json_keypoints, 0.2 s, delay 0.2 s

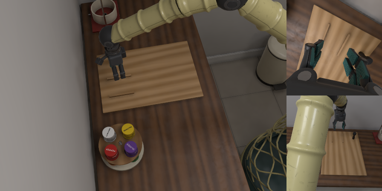R 798 -608 144, -1 0 -100, -12 -99 0, 66. Base. Camera 974 215 1341, -16 -47 -87, -91 41 -5
{"arm": {"points": [798.2, -607.9, 264.0, 802.6, -565.5, 143.8, 792.6, -651.1, 144.1]}, "base": [0.0, 0.0, 0.000]}

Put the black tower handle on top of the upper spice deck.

{"arm": {"points": [776.2, -695.9, 251.3, 767.7, -653.3, 131.4, 783.1, -738.1, 131.2]}}
